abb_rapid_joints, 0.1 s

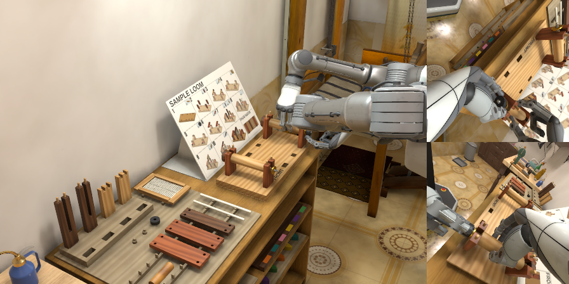R joints 58 21 -42 74 83 -89 -61, 663 -21 850, 3 -8 -100, -39 92 -9, 26, tips 15 26 134, 26 68 135, 7 68 135, -11 47 60. L joints 70 0 -100 84 35 -114 -64, 592 -57 841, 92 40 -1, 16 -35 92, 23, tips 15 -30 135, 26 -70 136, 6 -69 136, -11 -47 60. Torso joints 708. Base. Camera -424 1069 1678, 71 -49 -51, -58 -82 -2
T_ROB_R: MoveAbsJ [58.4,20.8,-42.2,74.3,82.6,-88.7,-60.7], vmax, fine, tool0;
T_ROB_R: g_MoveTo 25.6;
T_ROB_R: Set_thumb [14.5,26.0,134.2];
T_ROB_R: Set_index [25.9,67.5,135.3];
T_ROB_R: Set_middle [6.8,68.2,135.1];
T_ROB_R: Set_ring [-11.5,46.6,60.3];
T_ROB_L: MoveAbsJ [69.9,-0.2,-100.5,83.7,35.1,-114.2,-63.6], vmax, fine, tool0;
T_ROB_L: g_MoveTo 23.2;
T_ROB_L: Set_thumb [15.1,-30.0,134.9];
T_ROB_L: Set_index [25.9,-70.1,136.3];
T_ROB_L: Set_middle [6.1,-68.7,136.1];
T_ROB_L: Set_ring [-10.6,-46.9,60.3];
Set_torso [708.4];
Set_base [0.0,0.0,0.0];

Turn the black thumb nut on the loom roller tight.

T_ROB_R: MoveAbsJ [58.4,20.8,-42.2,74.2,82.6,-88.7,-60.9], vmax, fine, tool0;
T_ROB_R: g_MoveTo 11.0;
T_ROB_R: Set_thumb [8.6,47.1,128.0];
T_ROB_R: Set_index [23.9,54.7,130.4];
T_ROB_R: Set_middle [6.3,60.2,132.0];
T_ROB_R: Set_ring [-11.5,46.7,60.3];
T_ROB_L: MoveAbsJ [68.2,4.4,-99.2,90.8,26.8,-108.6,-51.2], vmax, fine, tool0;
T_ROB_L: g_MoveTo 23.3;
T_ROB_L: Set_thumb [15.4,-30.7,134.2];
T_ROB_L: Set_index [25.9,-71.1,135.3];
T_ROB_L: Set_middle [6.1,-69.7,135.1];
T_ROB_L: Set_ring [-10.6,-47.0,60.3];
Set_base [0.1,0.0,0.0];
